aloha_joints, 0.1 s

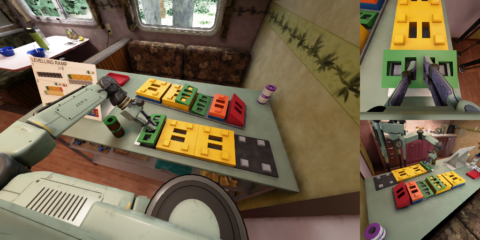R joints -101 103 97 102 -140 -84 -84, 548 242 70, 0 -62 -79, -100 0 0, 17. Torso joints 618. Base. Head 14 50. Camera 231 19 543, 62 15 -77, 24 -97 0
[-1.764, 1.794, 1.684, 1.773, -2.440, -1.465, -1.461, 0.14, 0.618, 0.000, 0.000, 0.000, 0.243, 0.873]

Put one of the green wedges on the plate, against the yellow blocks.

[-1.761, 1.782, 1.695, 1.775, -2.427, -1.456, -1.458, 0.00, 0.618, 0.000, 0.000, 0.000, 0.242, 0.873]
